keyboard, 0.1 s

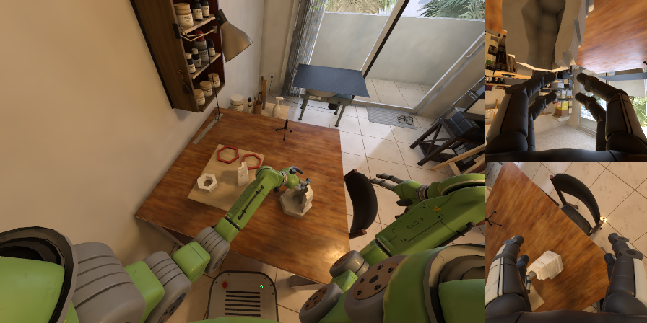R 530 536 271, 17 88 44, 45 33 -83, 126, tips 18 -74 147, 18 74 147, -18 74 147, -18 -74 147. L 282 657 426, 77 55 34, -43 3 90, 30, tips 19 23 146, 18 -23 146, -18 -23 147, -18 24 147. Base. Camera 862, 0 78 63, 100 0 0

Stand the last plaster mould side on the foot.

L> r5 x1
